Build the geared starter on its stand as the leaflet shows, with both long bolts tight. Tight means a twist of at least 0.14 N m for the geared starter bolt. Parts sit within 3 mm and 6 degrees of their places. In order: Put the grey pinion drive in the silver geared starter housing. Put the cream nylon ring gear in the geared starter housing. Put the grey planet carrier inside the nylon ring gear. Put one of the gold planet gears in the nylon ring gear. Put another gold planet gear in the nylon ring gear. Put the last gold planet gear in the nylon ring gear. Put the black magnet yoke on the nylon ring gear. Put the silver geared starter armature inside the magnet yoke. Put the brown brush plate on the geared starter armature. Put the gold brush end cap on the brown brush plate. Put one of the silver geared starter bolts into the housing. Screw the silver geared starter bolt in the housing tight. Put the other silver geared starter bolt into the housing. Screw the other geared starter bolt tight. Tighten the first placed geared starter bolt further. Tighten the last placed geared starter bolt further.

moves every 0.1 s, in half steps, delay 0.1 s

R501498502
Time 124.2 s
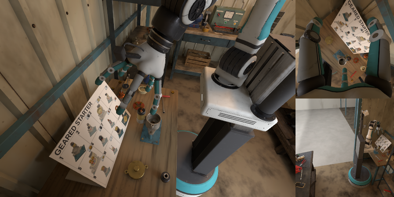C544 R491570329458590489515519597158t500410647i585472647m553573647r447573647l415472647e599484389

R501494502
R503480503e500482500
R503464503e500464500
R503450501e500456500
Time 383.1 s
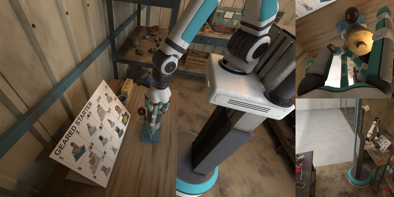C544 R518621357500600501599500512000t500494642i602467638m506507644r493506644l398467637e570473379

Ri508497492
Rr501499499
Ri505498496m499499499l496499496
Rt500498501
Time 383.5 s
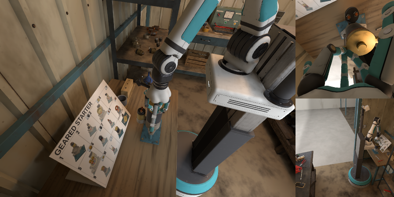C544 R518621357500600501599500512001t500494642i609465631m506507644r493507645l390464631e570473379

hold
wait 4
R501514502
R501522502500508500500
R501522502499546498500
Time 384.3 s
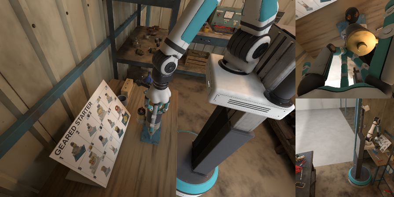C544 R518621357500600500599500512001t500494641i612464629m506508644r493507644l389464630e569474378

R503522503499586498500
R503522503500604500500
R503522503500608500500
R503522501499610498500
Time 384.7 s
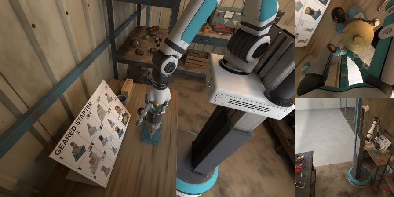C544 R518621357500600500588500453001t500494641i612463629m507508643r493508644l389464630e569474378

R503522501499610498500
R503522501499608498500
R503522501500608500500
R503522501500610500500
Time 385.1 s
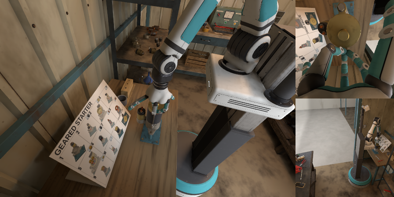C544 R518621357500600500528500404001t500494641i612463629m507508643r493508644l389464630e569474378

R503520501499610498500
R501522502499608498500
R501522502499608498500
R501520502498608501500
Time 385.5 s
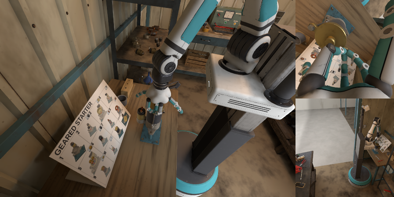C544 R518622357500600500451500413001t500494641i612463629m507507643r493507644l389464630e569474378

R501520502500608500500
R500520500500602500500
R501520502500592500500
R501520502498570501500
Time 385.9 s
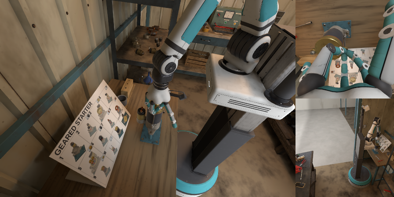C544 R518622357499600500404500471001t500494641i612463629m506507643r493507644l389464630e569474378

R501520502499552498500
R501520502499542498500
R501520502500540500500
R501520502500540500500
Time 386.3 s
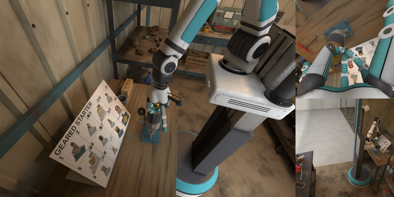C544 R518622357500600500400500508001t500494641i612463629m506507643r493507644l389464630e569474378

R501520502500540500500
R501520502500542500500
R501520502500542500500
R501520502500540500500
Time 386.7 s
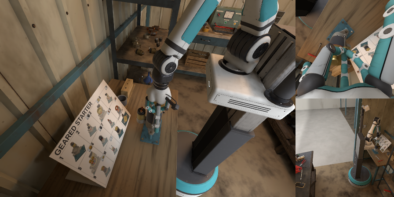C544 R518622357499600500407499537001t500494641i612463629m506507643r493507644l389464630e569474378

R501520502500540500500
R501520502500540500500
R499520503499540498500
R499520503499540498500
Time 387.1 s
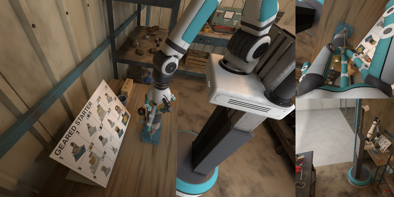C544 R518622357499600500421499562001t500494641i612463629m506508643r493507644l389464630e569474378

R501520502500542500500
R501520502500542500500
R501520502500540500500
R499520503502540499500
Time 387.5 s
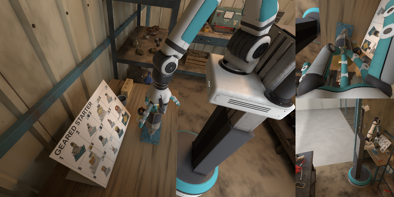C544 R518622357499600500443500582001t500494641i612463629m506508643r493507644l389464630e569474378

R499520503502540499500
R499520503500540500500
R499520503500540500500
R499520503499540498500
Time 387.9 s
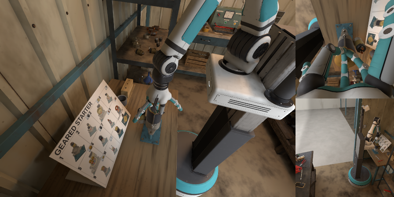C544 R518622357499600500468499595001t500494641i612463629m506508643r493508644l389464630e569474378

R499520503499540498500
R499520503500542500500
R501520502500542500500
R502520504500540500500
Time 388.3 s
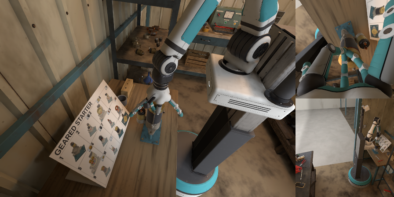C544 R518622356500600500497500600001t500494641i612463629m507508643r493508644l389464630e569474378

R500520504500540500500
R500520504499542498500
R500520504499542498500
R500520504502540499500
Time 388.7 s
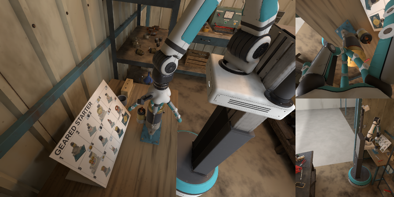C544 R518622356500600500526500597002t500494641i612463629m508507644r494509645l389464630e569474378

R500520504502540499500
R500520504499540498500
R502520504499542498500
R502520504500542500500
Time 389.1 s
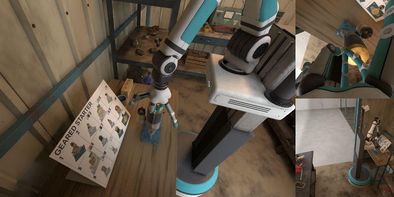C544 R518622356500600500552500586002t500495641i612463629m508507644r495510645l389464630e569474378

R502520504500540500500
R502520504500540500500
R502520504501538497500
R503520503501524497500
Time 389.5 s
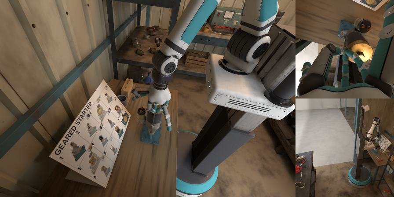C544 R518622356500600500574500567002t500495641i612463629m508507644r495511645l389464630e569474378

R503520503500510500500
hold
hold
R503506503t500498502m497499499r499496499
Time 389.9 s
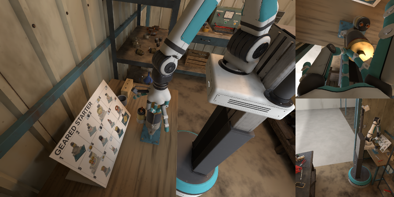C544 R518622356500600500578500562002t500495641i612463629m509507644r496511645l389464630e569474378

R504496505t500499501m499500500r500499500
R502494504t500500499m500501500r501501500
Rt500500499m501501500
Rt500494502m502504501r498503500
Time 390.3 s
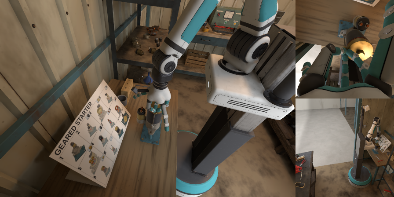C544 R518621357500600500579500562003t500494641i612463629m509507644r495511645l389464630e570473379

Rt500491505i501500500m501505502r496503501l499500500
Rt500491505m501505502
Rt500494503m501504501r497502501l499500500
Rr498501501
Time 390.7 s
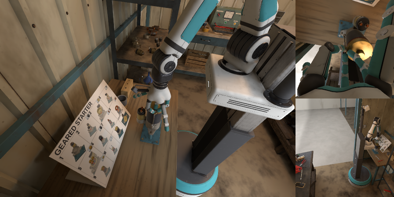C544 R518621357500600500579500562015t500485645i613463629m510512646r492514646l388464629e570473379

Rt500498501
R503500501500494500500
R503500501500456500500t500499500r499500500
R503498501500416500500t500499500
R503498501500398500500
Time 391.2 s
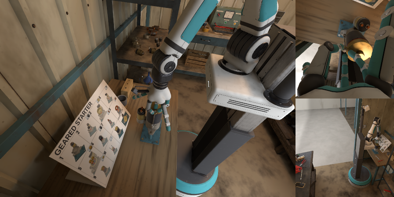C544 R518621357500600500570500572019t500483647i613463629m511514646r490515647l387464629e570473379

R503498501500394500500
R503500501500394500500
R503500503500394500500
R502498504500394500500
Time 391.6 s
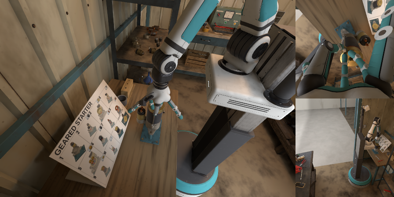C544 R518621357500600501499499600019t500482647i613463629m511514646r489514647l387464629e570473379

R501498502500394500500
R501498502500394500500
R503500501500394500500
R503500501500394500500
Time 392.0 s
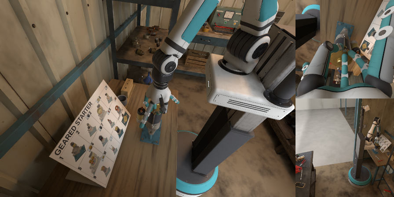C544 R518621357500600501428499569019t500482647i613463629m511514646r489514647l387464629e570473379

R503498501500394500500
R501498502500394500500
R501500502500402500500
R503504501500438500500
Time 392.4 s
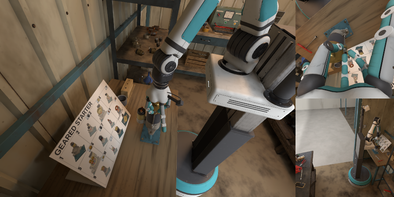C544 R518621357500600500400500497019t500482647i613463629m511514646r489514647l387464629e570473379

R503506501500478500500
hold
hold
Rt500500501m499500500r501499500
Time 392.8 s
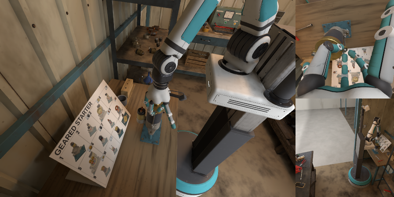C544 R518621357500600500405500469019t500483646i613463629m511514646r489514647l387464629e570473379

Rt500503501m497497501r503496500
Rt500503501
Rt500504501m497496500r503496500
Rt500504501m497496500r503496500
Rt500506497i499500501m496494496r504495497l501500501
